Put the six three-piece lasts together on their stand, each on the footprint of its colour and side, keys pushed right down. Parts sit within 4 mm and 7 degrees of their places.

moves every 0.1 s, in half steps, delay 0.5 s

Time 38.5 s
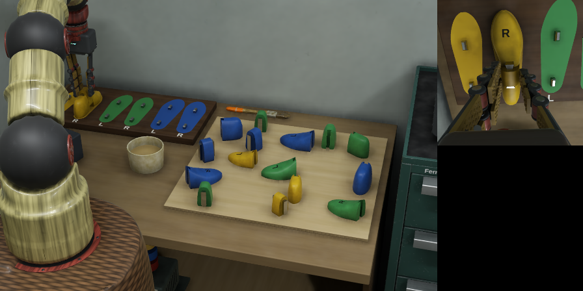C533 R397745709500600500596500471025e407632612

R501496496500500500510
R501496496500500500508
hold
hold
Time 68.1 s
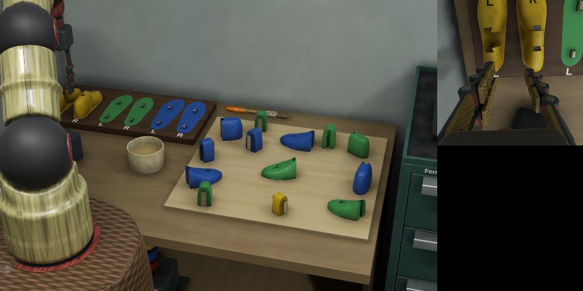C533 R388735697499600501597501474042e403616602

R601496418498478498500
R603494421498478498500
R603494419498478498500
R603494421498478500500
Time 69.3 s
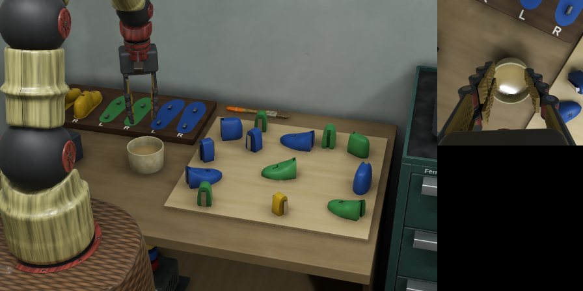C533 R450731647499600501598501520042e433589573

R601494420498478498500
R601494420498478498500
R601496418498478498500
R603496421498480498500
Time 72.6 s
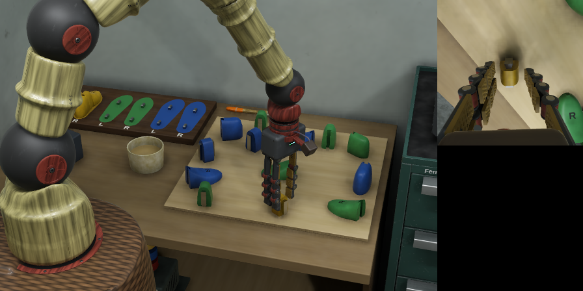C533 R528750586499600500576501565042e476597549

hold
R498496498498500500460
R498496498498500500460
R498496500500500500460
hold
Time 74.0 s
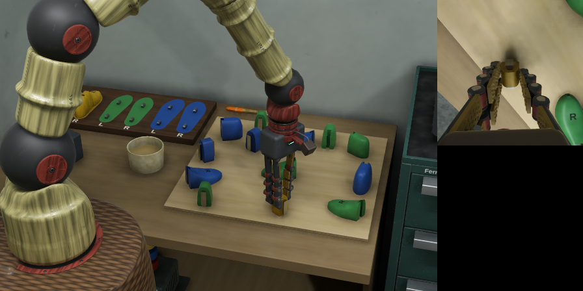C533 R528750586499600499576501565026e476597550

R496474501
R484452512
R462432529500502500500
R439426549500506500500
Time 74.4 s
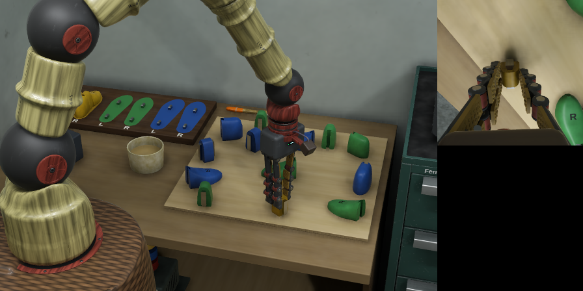C533 R528750586499600499576501565025e476597550

R419436564500510500500
R410454575500514500500
R405468578500516502500
R405478580502518502500
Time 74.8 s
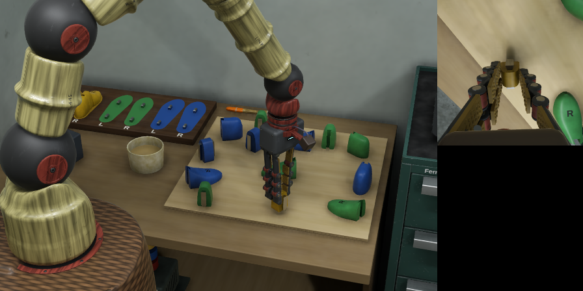C533 R526744588499600500576501565025e471592549

R403484580502520502500
R401488580502522502500
R401490582502522502500
R401492582502522502500
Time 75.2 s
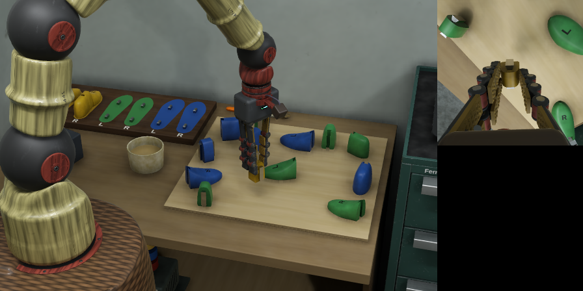C533 R510733601500600499581500559025e458586552

R401492582502522502500
R401490582502520502500
R403490582502520502500
R403490582502522500500
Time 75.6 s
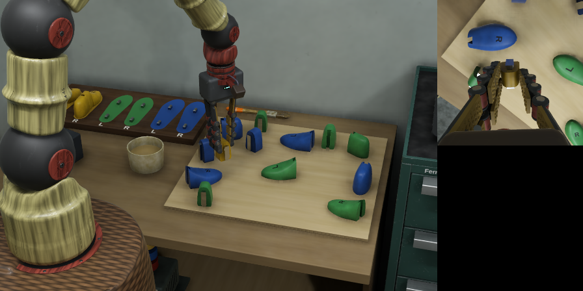C533 R491730618500600499588500547025e449585559

R403492580502522502500
R403490580502520502500
R405490582502520502500
R405490582502522502500
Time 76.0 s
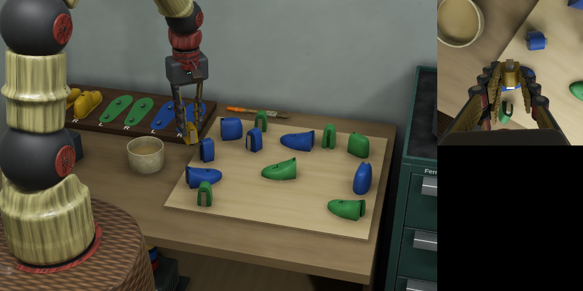C533 R471728635500600499594500533025e440586567

R405490580502522502500
R405488580502522500500
R405490580502520500500
R405490580502520502500
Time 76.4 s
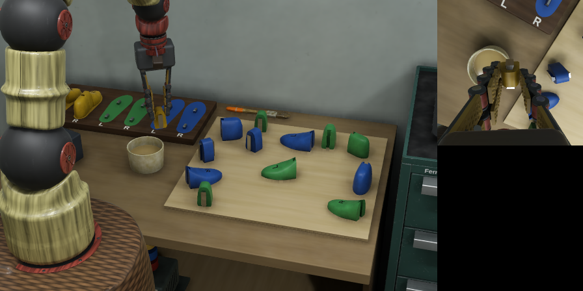C533 R451727652500600499598500519025e431590575

R407490581502520502500
R407488581502522502500
R405490580502522502500
R405492578502520500500
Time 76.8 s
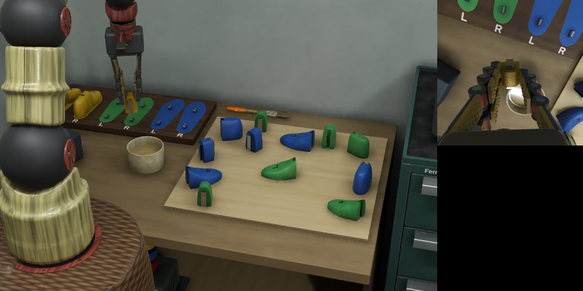C533 R431725669500600499600500503025e422595585

R405494578502520500500
R405498578502518500500
R407506579502514502500
R418516570504510503500
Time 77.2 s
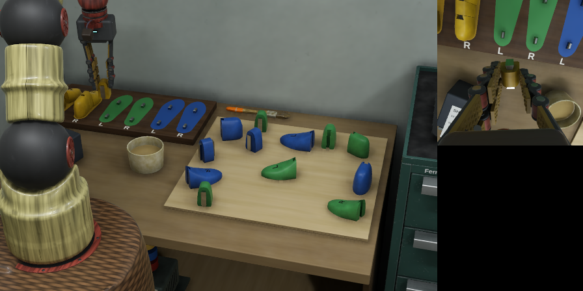C533 R411724687500600499599500488025e413605595

R434530556
R457534537
R480532516
R498520502
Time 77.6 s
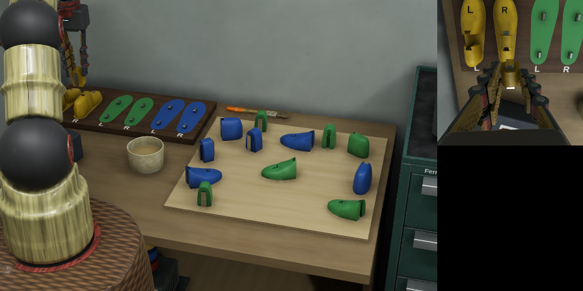C533 R391723704501600499597499475025e403621607

hold
R503498494500500500500
hold
hold
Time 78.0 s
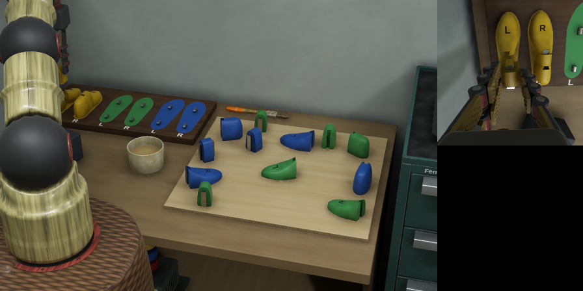C533 R379730715500600500596500472025e398637613

R502498498
R503500496
R503504496
R503506494
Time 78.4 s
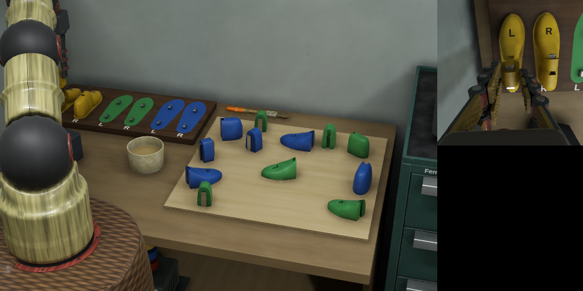C533 R379732715500600500596500472025e398637613

R503506496
R503504494
R501500490
R500500488
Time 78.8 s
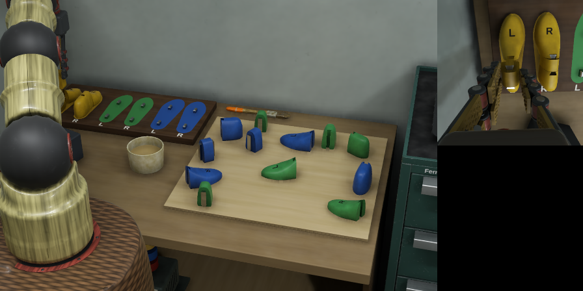C533 R379733715500600500596500472025e398638614

R499502492
R501506496
R502510498
R502508498
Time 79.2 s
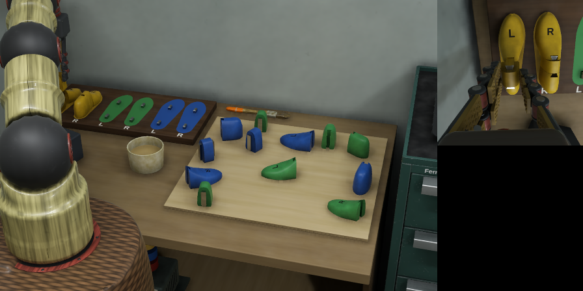C533 R379735715500600500596500472025e398638614

R503506496
R503506496
R503508496
R503508496
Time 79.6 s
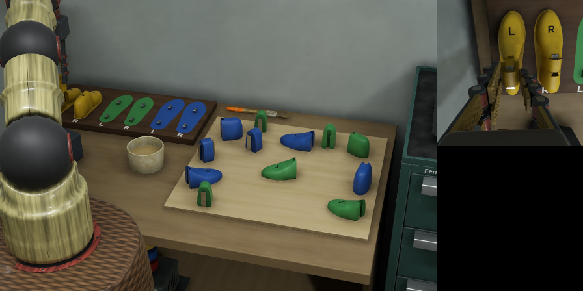C533 R379737714500600500596500472025e397639614

R501508496
R501508496
R501508496
R503506496
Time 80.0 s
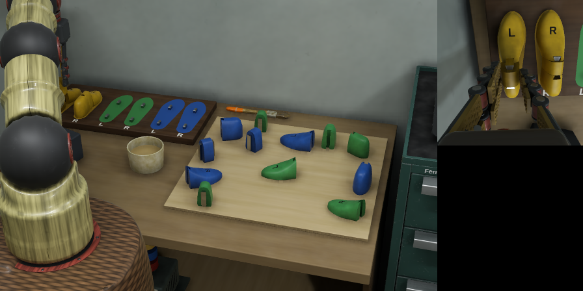C533 R379739714500600500596500472025e397640614

R503506494
R503508494
R501508496
R501508496
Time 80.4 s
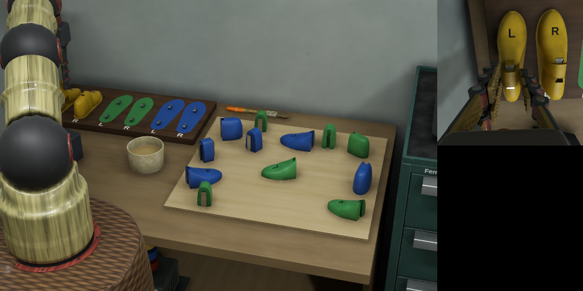C533 R379742715500600500596500472025e397642614

R501506496
R503504494
R503498496
hold
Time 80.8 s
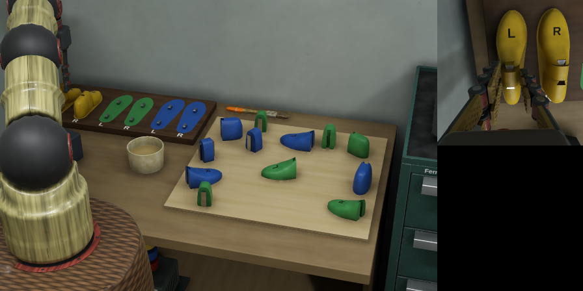C533 R379744714500600500596500472025e397643615

hold
R501496496500502500510
R501496496500502500508
hold
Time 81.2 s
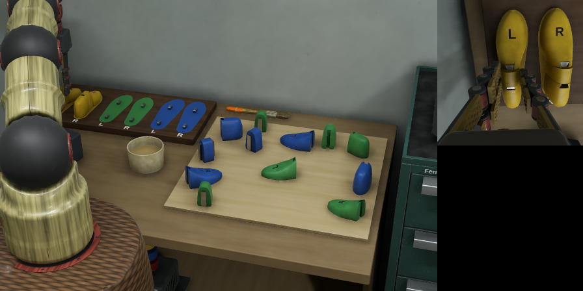C533 R379746714500600500596500472025e397644615

hold
hold
hold
R503494496
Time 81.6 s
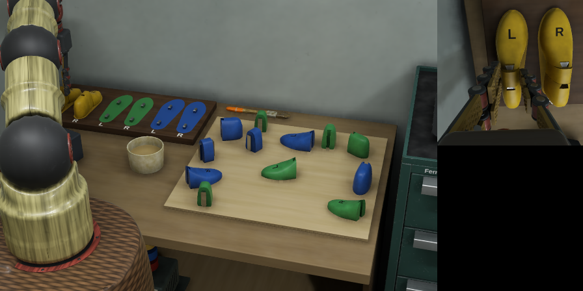C533 R379746715500600500596500471025e397644615

R502484498
R504474501
R505470507502498500500
R507476511
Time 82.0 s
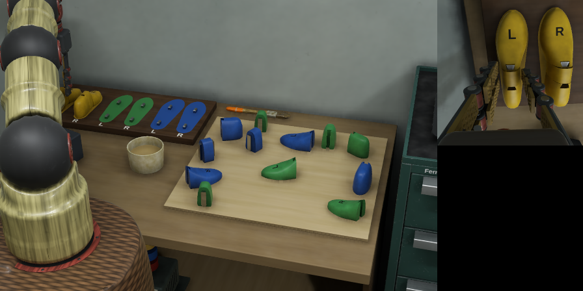C533 R379746715500600500596500471033e397644615

R505486509500498500500
hold
hold
hold
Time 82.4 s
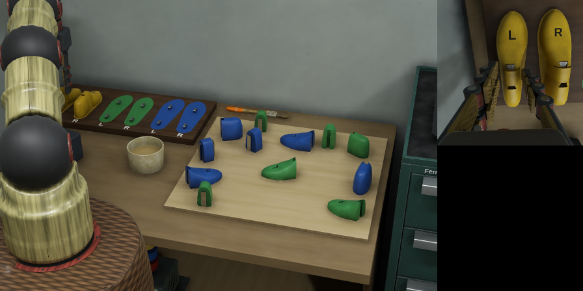C533 R379743715500600500596500471034e398644615

R501492494500500500466
hold
hold
hold
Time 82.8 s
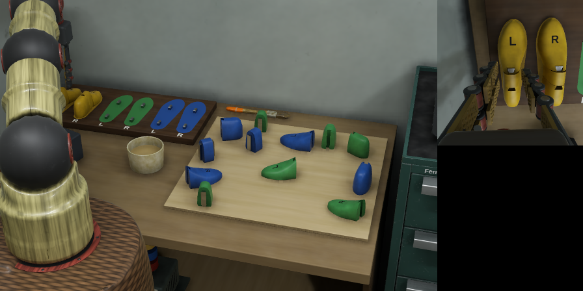C533 R379742718500600500596500473034e398646616

R503496494
R503498494
R503502494
R501506494
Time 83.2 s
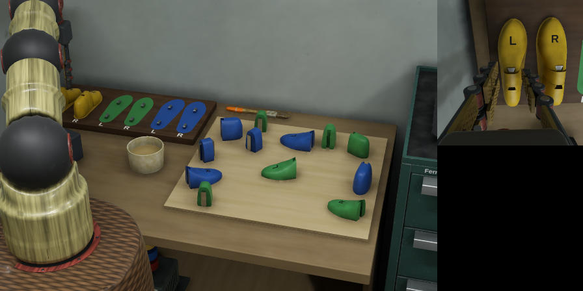C533 R379741717500600499596500473033e398646616

R501514492
R501520490
R504530486
R504538486
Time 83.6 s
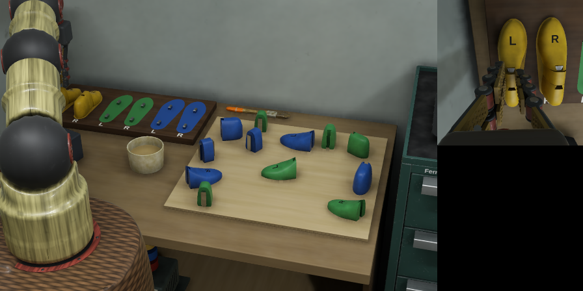C533 R379741717500600499596500473005e398647616

R504540486
hold
R504530488
R503518490
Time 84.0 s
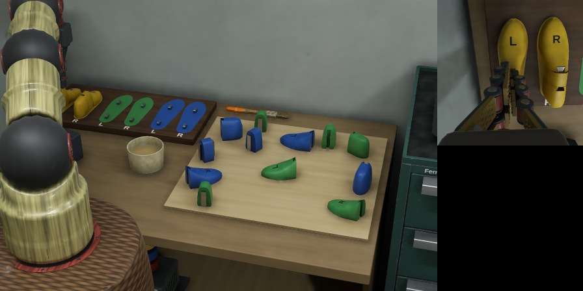C533 R379743717500600500596500473000e398647616

R501508492
R501500494
R501498494
hold
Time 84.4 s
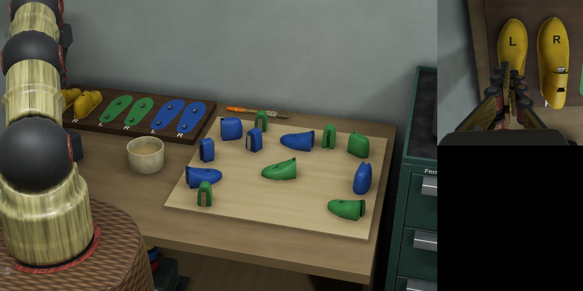C533 R379743717500600501596500473000e398648616

hold
R508484489502500500540
R518470482502500500540
R545454466500498500540
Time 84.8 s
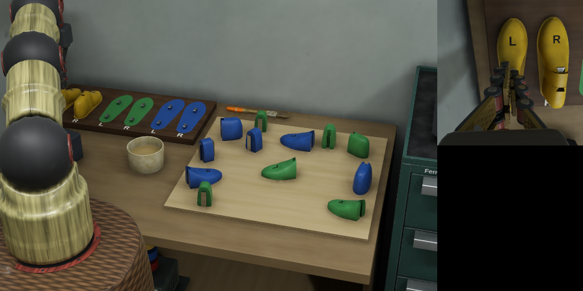C533 R379743717500600499596500473000e398648616

R571452447500496500540
R591460433500494500540
R600472426500490500540
R605484425498484500540
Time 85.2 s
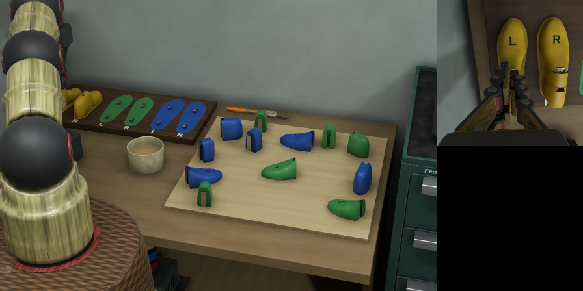C533 R380742717500600500596500473000e398643615

R605490425496482499540
R605492425496480497500
R607494423498480498500
R607494423498480498500
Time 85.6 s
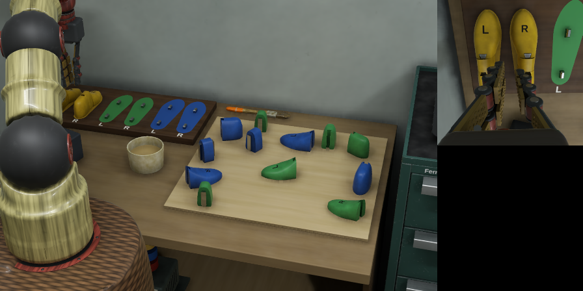C533 R395734706500600501597500476023e407622607

R607494423498480498500
R605494425496480497500
R605496425496480499500
R605494425498480500500
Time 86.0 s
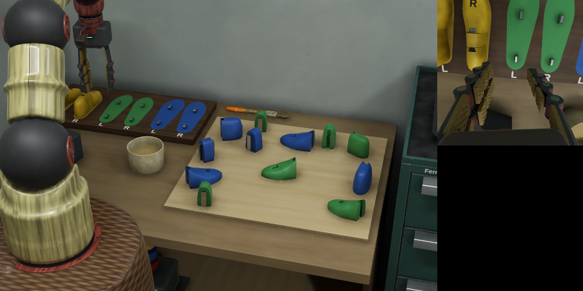C533 R416733691500600500599500489059e418609598

R607494425498480498500
R607494423498482498500
R607496425498482498500
R607496425496480497500
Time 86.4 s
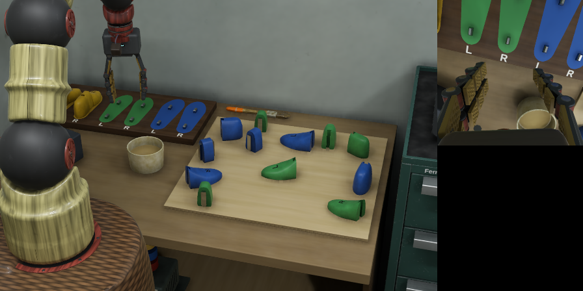C533 R437732675501600499600499503068e428601589

R605494425496480497500
R605494425498480498500
R607496425498480498500
R607494425498480498500
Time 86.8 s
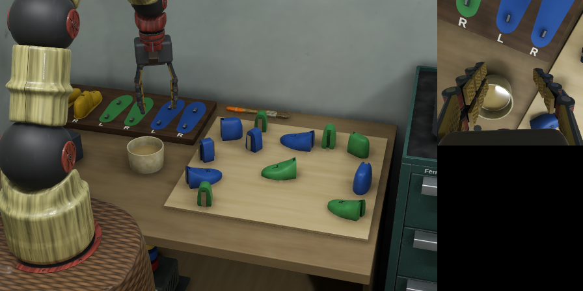C533 R459732660501600499599500517068e438596580

R605494425498482498500
R605494425496482497500
R605496425496480497500
R606494427498480498500
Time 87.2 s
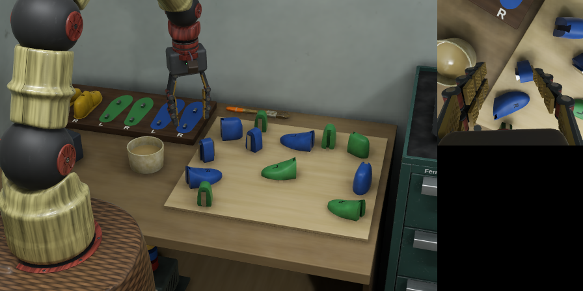C533 R480732645502600498595499531068e448593573

R607494425498480498500
R605494425496480497500
R603494425496480497500
R602496427498482498500
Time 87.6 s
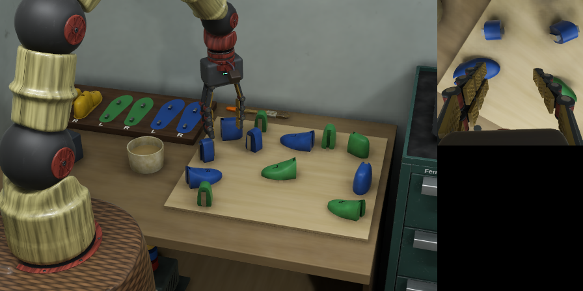C533 R502731629502600497590499544068e457592565

R604494427498482498500
R604496427496482497500
R604500427496482497500
R602506427498484498500
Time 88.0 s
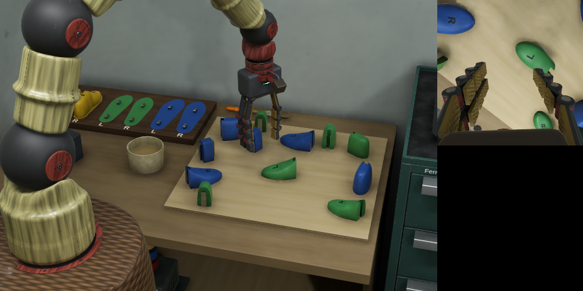C533 R524731614503600496582500557068e467592559

R600514428498488498500
R585522438498494498500
R566530454498496498500
R540530473
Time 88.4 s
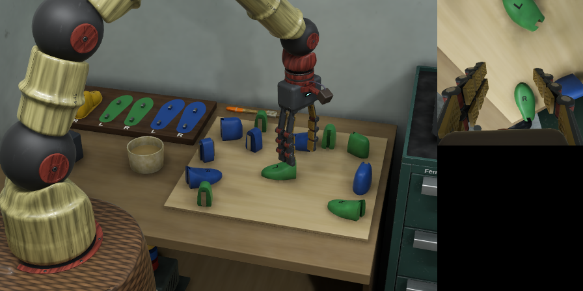C533 R545731599503600496574501567068e478596552

R518526486
R503514496
hold
hold
